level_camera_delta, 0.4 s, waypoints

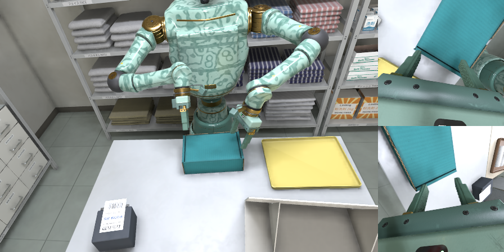R -90 670 751, 0 82 -57, -1 -57 -82, 56. L 112 703 693, -33 94 -10, -33 -1 94, 80. Base. Camera 827, -8 66 74, 99 11 0

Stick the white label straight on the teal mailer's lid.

R408497437458500501474 L466486497501453498454 B500500500
